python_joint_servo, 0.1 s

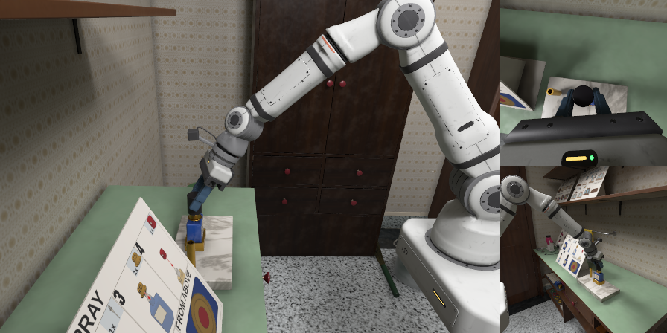R joints 12 32 102 37 20 123, 698 -88 157, 52 11 -85, 21 -98 1, 35. Torso joints 444. Camera 608 629 573, -5 -91 -41, -100 4 4
arm.servo_j([0.211, 0.551, 1.785, 0.648, 0.358, 2.153])
arm.gripper.move(0.035)
torso.move(0.444)

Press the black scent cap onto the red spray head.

arm.servo_j([0.211, 0.572, 1.791, 0.690, 0.340, 2.108])
arm.gripper.move(0.000)
